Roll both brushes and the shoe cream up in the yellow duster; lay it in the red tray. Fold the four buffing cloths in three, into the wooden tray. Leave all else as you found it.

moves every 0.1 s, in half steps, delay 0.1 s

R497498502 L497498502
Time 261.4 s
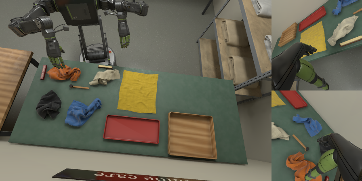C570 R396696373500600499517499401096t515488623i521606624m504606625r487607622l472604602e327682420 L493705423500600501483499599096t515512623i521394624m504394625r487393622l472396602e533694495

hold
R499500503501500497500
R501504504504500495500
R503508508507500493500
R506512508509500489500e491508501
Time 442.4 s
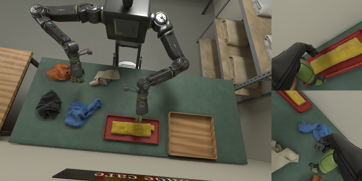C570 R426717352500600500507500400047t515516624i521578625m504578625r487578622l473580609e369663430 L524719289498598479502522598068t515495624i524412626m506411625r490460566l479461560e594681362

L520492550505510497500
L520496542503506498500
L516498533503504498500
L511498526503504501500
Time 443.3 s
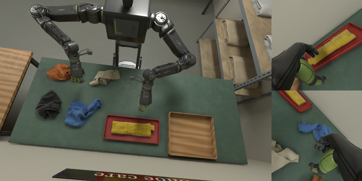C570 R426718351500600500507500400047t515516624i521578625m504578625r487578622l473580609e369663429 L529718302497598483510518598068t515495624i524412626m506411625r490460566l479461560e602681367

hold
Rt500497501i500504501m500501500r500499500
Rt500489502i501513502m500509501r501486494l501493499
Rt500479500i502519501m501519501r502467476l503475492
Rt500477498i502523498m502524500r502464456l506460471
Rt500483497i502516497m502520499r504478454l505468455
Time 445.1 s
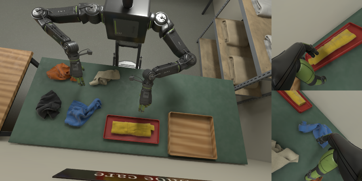C570 R426718351500600500507500400096t515487623i524606624m506606625r490540566l479539560e369668430 L529718301498598482510518598068t515495624i524412626m506411625r490460566l479461560e602679366

Re502520499
Re502522499
Re503522498
Re501524502
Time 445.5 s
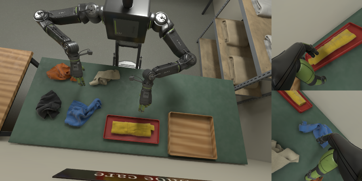C570 R426718351500600500507500400096t515487623i524606624m506606625r490540566l479539559e370673430 L529718301498598482510518598068t515495624i524412626m506411625r490460566l479461560e602679366

Re501522502
Re503530501
Re504534499
R502498503502500499500e506534498
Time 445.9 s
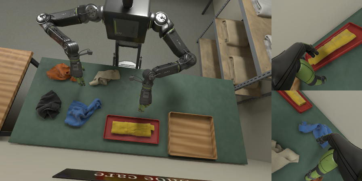C570 R426717351500600500507500400096t515487623i524606624m506606625r490540566l479539559e370679430 L529718301498598482510518598068t515495624i524412626m506411625r490460566l479461560e602679366

Re508534497
Re510542498
Re513550498
R504500502e518556495
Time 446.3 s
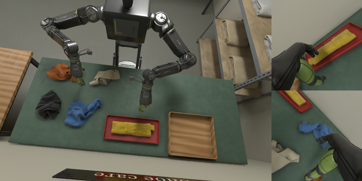C570 R426717351500600501507501400096t515487623i524606624m506606625r490540566l479539559e373687430 L529718301498598482510518598068t515495624i524412626m506411625r490460566l479461560e602679366

Re522560492
R502498503t500511502i500494501m500494500e526560492
R499500506496494498500t500517502i500488501m500488500e514534513
R497502507492488496500t500516501i500488501m500488500
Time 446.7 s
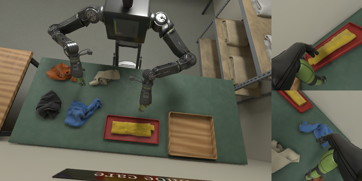C570 R426718352501600499509499400088t515496625i524599626m506601625r490540566l479539559e377698430 L529718301498598482510518598068t515495624i524412626m506411625r490460566l479461560e602679366

R494504509491482497500t500511500i500493499m500488500
R495504511488478494500t500510500i500493499m500488500
R494506512485476493500t500514500i500491500m500488500
R494508512485474493500t500507500i500489500m500488500
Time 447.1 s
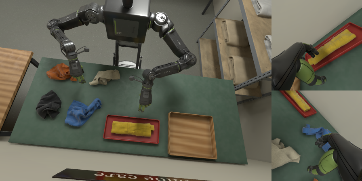C570 R425719353506599491525490404060t515512625i524587626m506585625r490540566l479539559e374693442 L529718301498598482510518598068t515495624i524412626m506411625r490460566l479461560e602679366

R496510512485472493500t500503500i500489500m500490500
R496510512484474491500t500502500i500495500m500495500 L501498502
R496510512484474491500i500495500m500497500
R496512512484472494500t500503500
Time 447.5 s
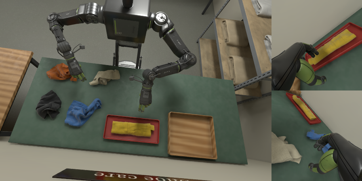C570 R424721355514597482543478413046t515516625i524578626m506576625r490540566l479539559e375693452 L529718301498598482510518598068t515495624i524412626m506411625r490460566l479461560e602679366

R499512513484472494500m500497499r500500499
R500514510485472493500t501509499i500494499m500495499r500500497l500500498
R500514510484472491500t500501500i500499500m500499500r499500500l501500500
R501514512484472491500m500502501r500500501l500500501
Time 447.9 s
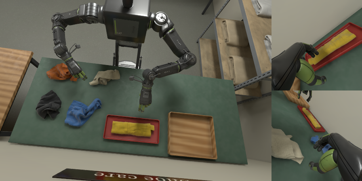C570 R424725356524594475559465427035t516522624i524573625m506572625r490540565l479539558e378699457 L529718301498598482510518598068t515495624i524412626m506411625r490460566l479461560e602679366

R501514512487472492500
R501514512489472491500
R502514510489472488500
R504514512491470487500
